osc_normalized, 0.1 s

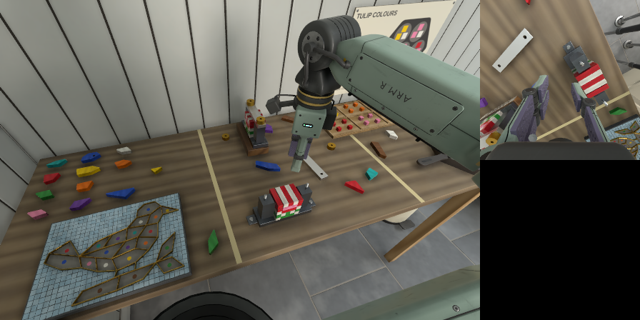R 540 -261 129, 0 1 -100, -82 57 1, 37. Base. Camera 233 -24 486, 67 -21 -71, -30 -95 0

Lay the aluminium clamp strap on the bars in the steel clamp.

[0.066, -0.106, -0.055, -0.014, -0.003, -0.201, 0.38, 0.000, 0.000, 0.000]
